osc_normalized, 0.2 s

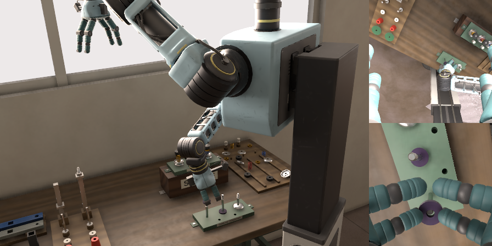R 227 1 81, -21 -22 -95, -71 71 -1, 4, tips 19 -11 107, 19 10 106, -19 15 109, -19 -16 109. L 559 116 606, 0 0 -100, 0 -100 0, 112, tips 19 66 131, 19 -66 131, -19 -66 131, -19 66 131. Base. Camera -323 847 777, 57 -73 -37, -80 -59 -5

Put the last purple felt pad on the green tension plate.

[0.000, -0.002, -0.097, 0.000, 0.000, 0.000, 0.93, 0.000, 0.000, 0.000, 0.000, 0.000, 0.000, 0.000, 0.000, 0.000, 0.000, 0.000, 0.000, 0.000, 0.000, 0.000, 0.000, 0.000, 0.000, -1.00, 0.000, 0.000, 0.000, 0.000, 0.000, 0.000, 0.000, 0.000, 0.000, 0.000, 0.000, 0.000, 0.000, 0.000, 0.000]
